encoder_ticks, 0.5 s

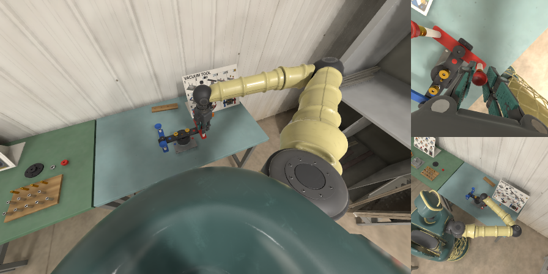R joints 85 70 81 134 79 81 -36, 514 -286 185, 0 0 -100, -98 -18 0, 26. Torso joints 833. Base. Head -33 57. Camera 109 -39 808, 46 -30 -83, -54 -84 0
3011,2846,2971,3571,2944,2972,1641,26,833,0,0,2048,1674,2692

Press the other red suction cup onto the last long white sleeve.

3015,2846,2971,3572,2948,2974,1641,43,833,0,0,2048,1675,2692
